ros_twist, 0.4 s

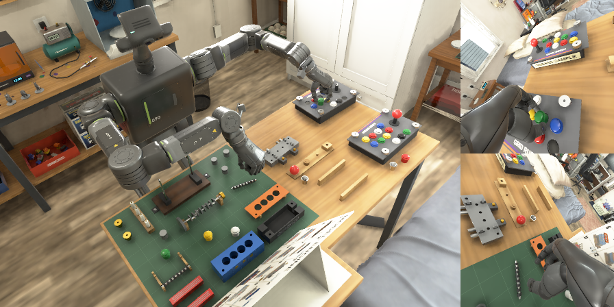R 474 85 896, -21 -12 -97, 84 48 -24, 19, tips 14 23 124, 15 71 126, 6 43 74, -10 41 66, -22 39 60. L 376 574 871, -1 -1 -100, -78 -62 1, 12, tips 15 -28 124, 15 -66 126, 7 -44 65, -10 -41 58, -22 -41 52. Base. Camera 1076 -389 1735, -59 40 -70, 64 77 -10

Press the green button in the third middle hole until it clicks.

right_twist: {linear: {x: 0.000, y: 0.000, z: 0.000}, angular: {x: 0.00, y: 0.00, z: 0.00}}
right_gripper: {position: 0.019}
right_thumb: {thumb_x: 0.000, thumb_y: 0.000, thumb_z: 0.000}
right_index: {index_x: 0.000, index_y: 0.000, index_z: 0.000}
right_middle: {middle_x: 0.000, middle_y: 0.000, middle_z: 0.000}
right_ring: {ring_x: 0.000, ring_y: 0.000, ring_z: 0.000}
right_little: {little_x: 0.000, little_y: 0.000, little_z: 0.000}
left_twist: {linear: {x: -0.001, y: 0.001, z: -0.014}, angular: {x: 0.00, y: 0.00, z: 0.00}}
left_gripper: {position: 0.000}
left_thumb: {thumb_x: 0.000, thumb_y: 0.000, thumb_z: 0.000}
left_index: {index_x: 0.000, index_y: 0.000, index_z: 0.000}
left_middle: {middle_x: 0.000, middle_y: 0.000, middle_z: 0.000}
left_ring: {ring_x: 0.000, ring_y: 0.000, ring_z: 0.000}
left_little: {little_x: 0.000, little_y: 0.000, little_z: 0.000}
cmd_vel: {linear: {x: 0.000, y: 0.000}, angular: {z: 0.000}}
